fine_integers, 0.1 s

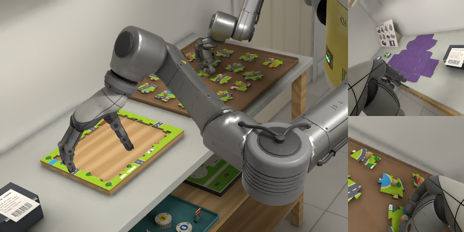R 374 -640 820, -1 0 -100, 37 -93 0, 8, tips 17 33 122, 19 69 123, 7 47 80, -11 44 71. L 694 222 1111, -1 0 -100, -97 -26 1, 104, tips 9 10 133, 25 -112 135, 6 -113 135, -11 -113 131. Base. Camera 570 1200 1764, -3 -85 -52, -99 9 -10
37414,-64048,82031,-30827,-5990,78,811,1684,3329,12209,1869,6861,12340,670,4659,8049,-1104,4368,7146,69423,22191,111143,24895,-19100,-72,10370,877,992,13309,2488,-11242,13486,649,-11260,13530,-1132,-11320,13130,0,0,0

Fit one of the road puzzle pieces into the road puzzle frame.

37380,-64035,81784,-30835,-5998,66,171,1784,3828,12210,1860,6454,12342,667,4664,8064,-1104,4377,7153,69405,22205,111153,24895,-19101,-69,10370,877,992,13309,2488,-11242,13486,649,-11260,13530,-1132,-11320,13130,20,6,6
